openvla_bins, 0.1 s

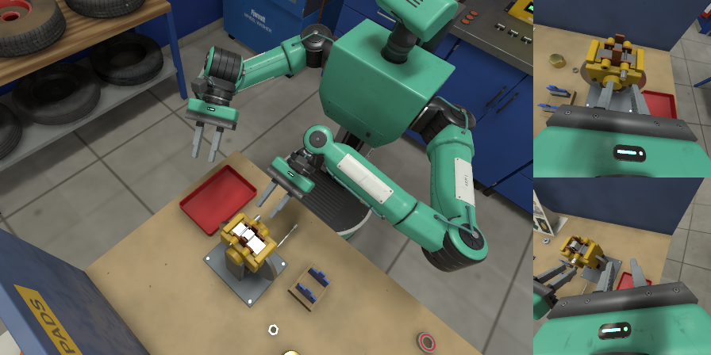R -149 -54 694, -25 96 13, -97 -26 5, 30. L 1 77 732, -60 78 16, -74 -62 28, 32. Base. Camera 909, 9 -50 -86

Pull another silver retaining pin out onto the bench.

128 128 128 128 128 128 69 124 131 126 128 128 128 75 128 128 128
